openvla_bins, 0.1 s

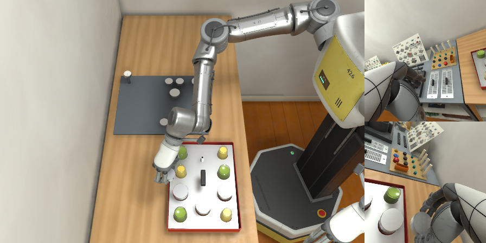R -50 190 1226, 1 55 83, -56 69 -45, 42, tips 14 21 134, 27 79 136, 7 79 135, -11 47 60. L 379 297 889, 0 55 83, 85 -44 28, 104, tips 9 10 133, 25 -112 135, 6 -113 135, -11 -113 131. Base. Camera 1268, 0 -55 -83

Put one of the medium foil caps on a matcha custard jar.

134 143 119 129 126 127 68 128 128 128 128 128 128 128 128 128 128 128 128 128 128 128 128 128 128 255 128 128 128 128 128 128 128 128 128 128 128 128 128 128 128
